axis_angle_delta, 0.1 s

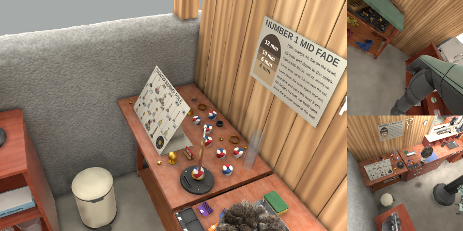R 460 143 862, 12 -9 -99, 59 80 0, 115, tips 19 -13 148, 27 125 149, 5 126 150, -16 126 145. Base. Camera 70 -426 1836, 57 -51 -64, -63 -77 5

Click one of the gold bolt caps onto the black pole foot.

position: 0.0 0.0 0.0; thumb: 0.0 0.0 0.0; ring: 0.0 0.0 0.0
base: 0.6 0.0 -0.5
